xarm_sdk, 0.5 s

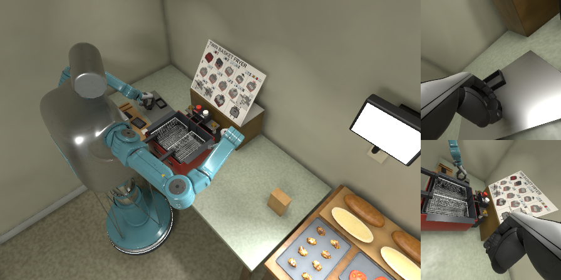R 402 -419 1132, 0 0 -100, 64 77 0, 0, tips 21 44 81, 17 48 124, 6 44 75. L 423 300 841, 0 1 -100, -98 -19 0, 25, tips 16 -28 124, 21 -67 125, 4 -68 125. Base. Camera -144 -946 2139, 41 47 -78, 75 -66 -1
right.set_servo_cartesian([401.8, -419.5, 1131.7, -180.0, 0.0, 139.9])
right.set_gripper_position(0)
right.move_thumb(20.7, 43.9, 80.7)
right.move_index(17.3, 47.7, 124.5)
right.move_middle(5.9, 43.9, 74.7)
left.set_servo_cartesian([422.8, 300.4, 841.1, 179.9, 0.5, -78.9])
left.set_gripper_position(224)
left.move_thumb(15.7, -27.6, 123.9)
left.move_index(21.5, -67.3, 124.9)
left.move_middle(4.0, -68.4, 124.8)
base.move(0.0, 0.0, 0.0)

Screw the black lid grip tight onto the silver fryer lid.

right.set_servo_cartesian([402.1, -419.6, 1131.6, -179.9, 0.0, 139.9])
right.move_thumb(20.6, 43.9, 80.6)
right.move_index(17.3, 48.5, 124.7)
right.move_middle(6.0, 43.9, 74.6)
left.set_servo_cartesian([424.1, 300.4, 842.2, 179.9, -0.1, -112.6])
left.set_gripper_position(91)
left.move_thumb(14.5, -39.0, 121.0)
left.move_index(20.4, -59.7, 122.8)
left.move_middle(4.2, -63.5, 123.5)
base.move(0.0, 0.2, 0.0)
